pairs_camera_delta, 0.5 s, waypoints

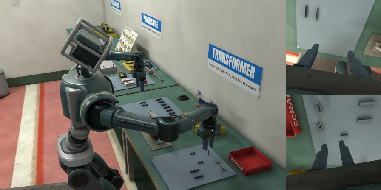R 323 253 1460, 7 89 45, -87 28 -41, 28. L -18 -47 1910, 4 90 43, 34 39 -85, 67. Base. Camera 1776, -4 -90 -43

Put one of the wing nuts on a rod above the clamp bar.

R: position x=+68 y=+65 z=-40 rotation rx=-1.3 ry=-2.9 rz=+0.5 grip=-1 | L: position x=+0 y=+0 z=+0 | base forward=+0 left=+0 turn_left=+0.0
